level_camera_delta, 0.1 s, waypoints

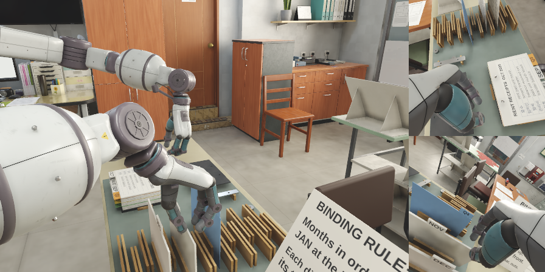R -36 379 514, 1 100 -1, 93 0 36, 14, tips 21 41 153, 34 75 155, 9 75 154. L -138 420 1028, -43 86 28, -49 -49 72, 18, tips 21 -39 153, 30 -77 154, 6 -77 155. Base. Camera 1351, -1 34 94, 100 2 0

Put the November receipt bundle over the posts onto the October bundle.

R499524499500500500501t500499501 L500500499500499500500t500501500i500500500m500499500 B499500500
